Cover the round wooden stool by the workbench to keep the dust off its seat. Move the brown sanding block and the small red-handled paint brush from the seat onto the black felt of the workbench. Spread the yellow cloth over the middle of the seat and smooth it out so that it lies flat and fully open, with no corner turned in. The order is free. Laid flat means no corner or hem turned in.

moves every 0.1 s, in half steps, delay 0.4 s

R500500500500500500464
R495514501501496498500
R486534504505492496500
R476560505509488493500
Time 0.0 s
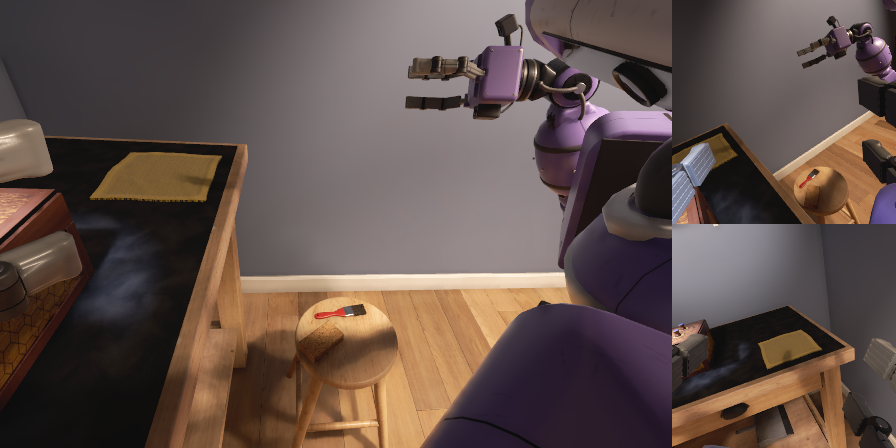C534 R536531402402510516519541589128e638596378 L456525292545511589589498455128e468570183

R468582507510482492500
R464594506511478490500
R465598505512478488500
R469598498514478488500
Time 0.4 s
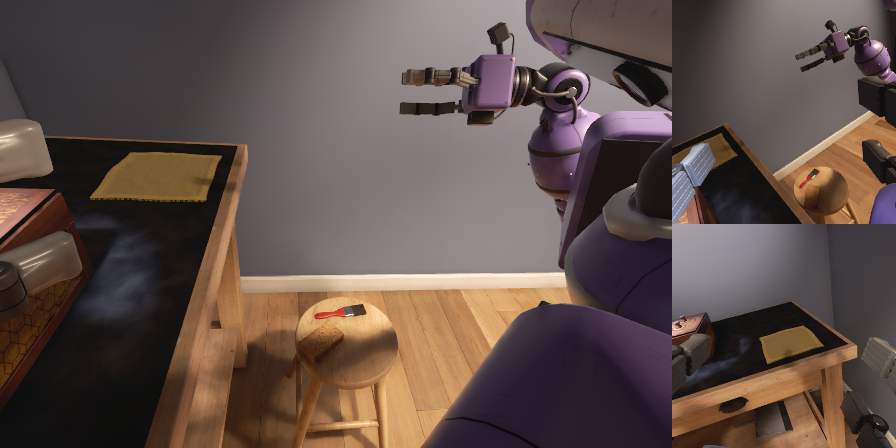C534 R534536403401512512516538591120e638598377 L456525292545511589589498455128e468570183

R471600490514478488500e487522483
R472600484513478487500e487522483
R476598479512480488500
R480598474512480488500
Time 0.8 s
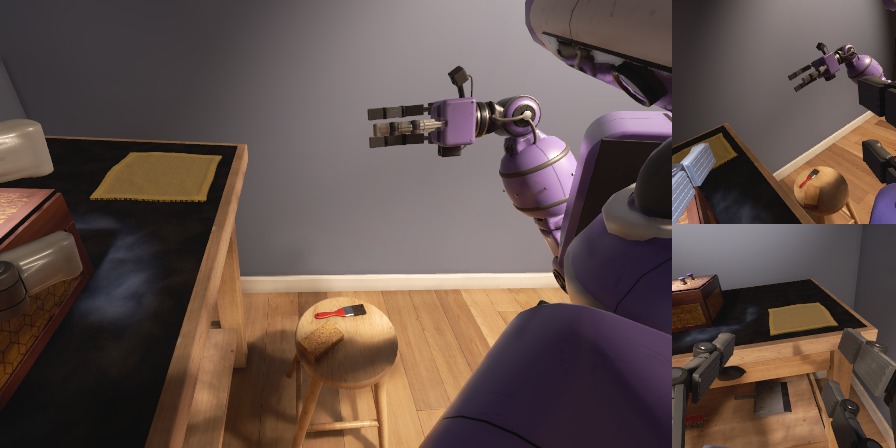C534 R526557404402519497503529596092e635605371 L456525292545511589589498455128e468570183

R484600472514478488500
R485600475514478488500
R484602479513478487500
R486602485513478487500e484508500
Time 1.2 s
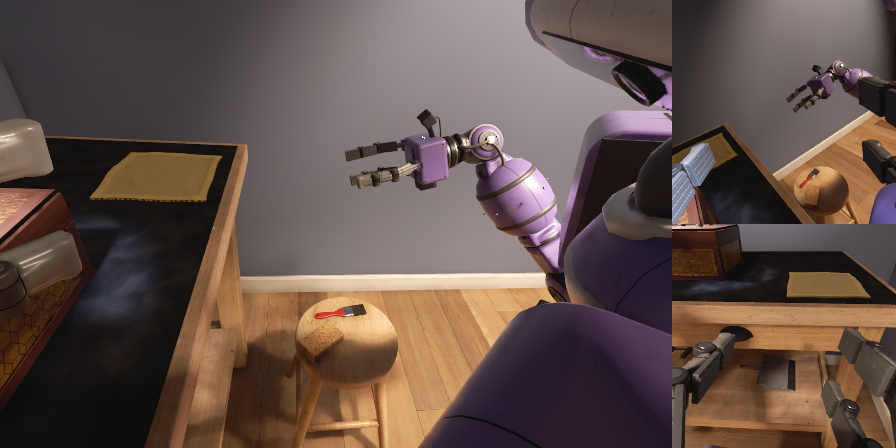C534 R520579400406528483489520597092e632610367 L456525292545511589589498455128e468569183

R489602491514478488500e480508502
R490602497513478489500e481504509
R491604499513478487500e479502516
R492604505513478487500e475502518
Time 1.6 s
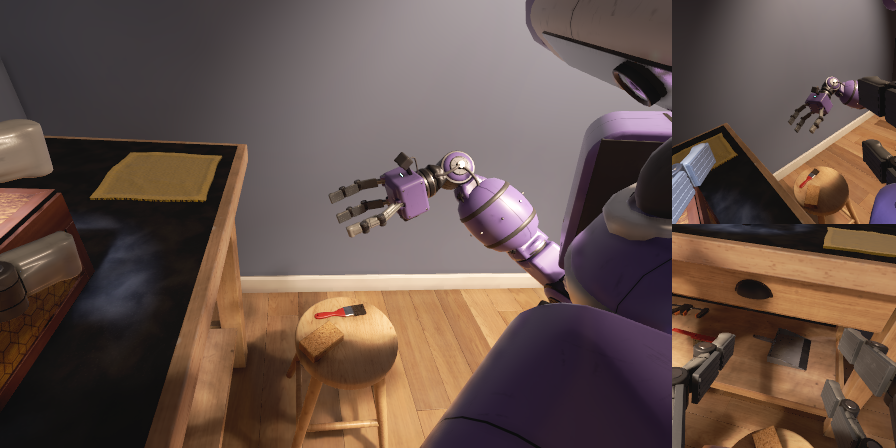C534 R516602395413539470473512596092e631612365 L456525292545511589589498455128e468570183

R494604506514478488500e473500519
R496604507514478488500e470500519
R498602511514478488500e465500519
R499602513514480488500
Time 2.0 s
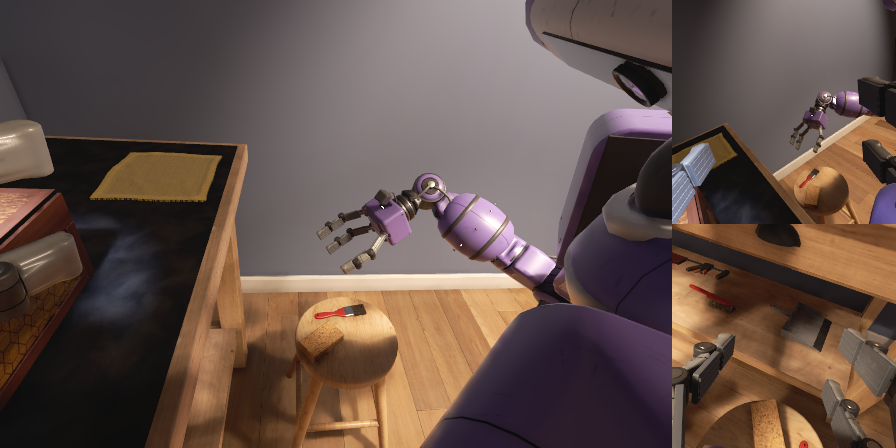C534 R514625394423549460457506590092e626613366 L456525292545511589589498455128e468570183

R499600513514480488500
R500586512511482490500
R499564509510486492500
R500538504508492495500
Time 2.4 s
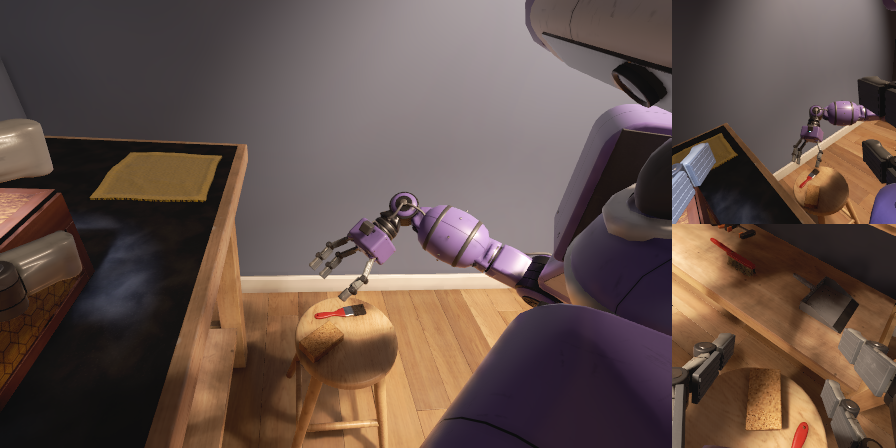C534 R513648396435560453442502582092e619614370 L456525292545511589589498455128e468570183

R501514503504498498500
hold
hold
R498502499500500500488
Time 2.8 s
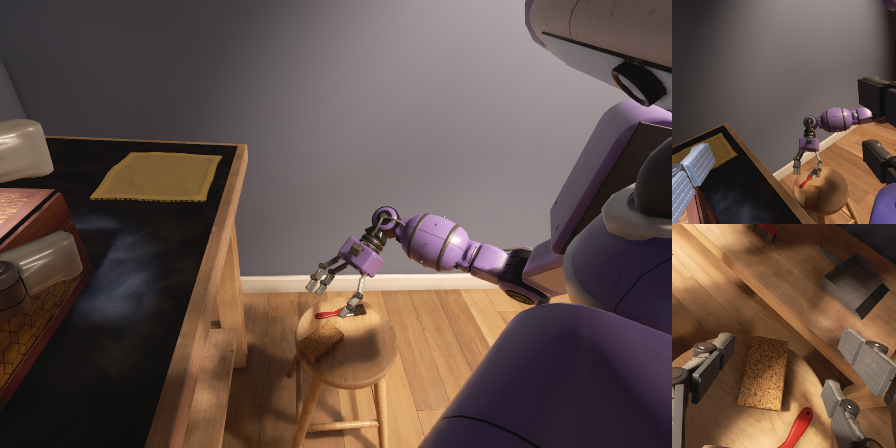C534 R513665398446567450432500573092e611613375 L456525292545511589589498455128e468570183

R498516492
R496536484
R495558476e484520476
R493572473500498500500e477524472
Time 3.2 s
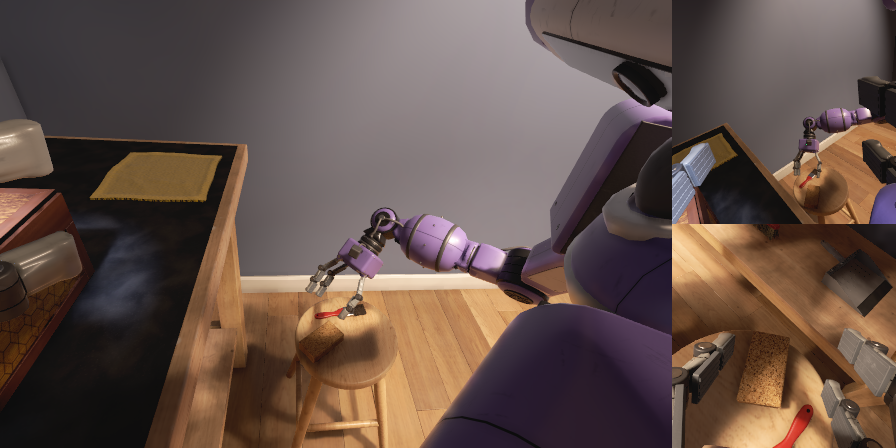C534 R513666398446568450432500573092e610613375 L456525292545511589589498455128e468570183

R491574476
R490566485
R495550492
R498534499
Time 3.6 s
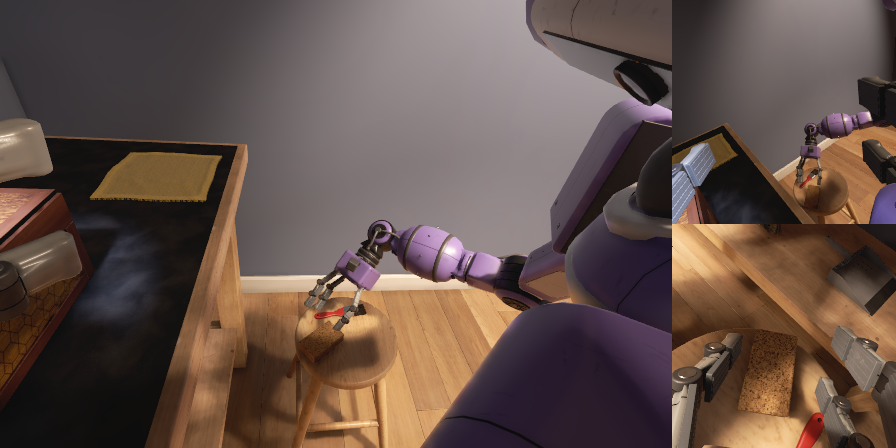C534 R512676394447568450432500573080e608616372 L456525292545511589589498455128e468569183

R500518500
hold
hold
hold
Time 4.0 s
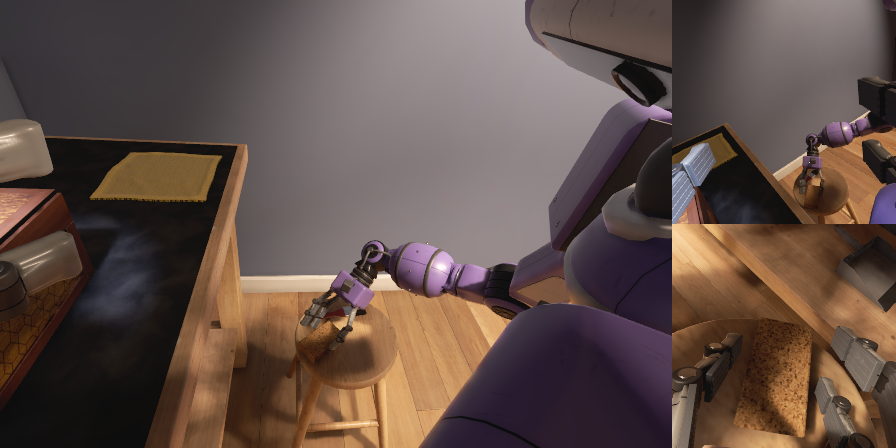C534 R510689391447568449431500572080e602619369 L456525292545511589589498455128e468570183

R500500500500500500460
R500500500500500500460
R500500500500500500460
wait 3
R500500500500500500460
R500500500500500500460
